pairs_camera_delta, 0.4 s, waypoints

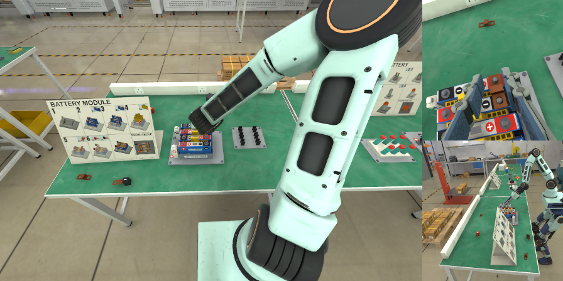R -24 -93 740, -1 -12 99, 100 -1 1, 31. Base. Camera 1489, 0 -62 -78

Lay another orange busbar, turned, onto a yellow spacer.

position x=+0 y=-8 z=-11 rotation rx=-0.1 ry=+0.0 rz=+0.0
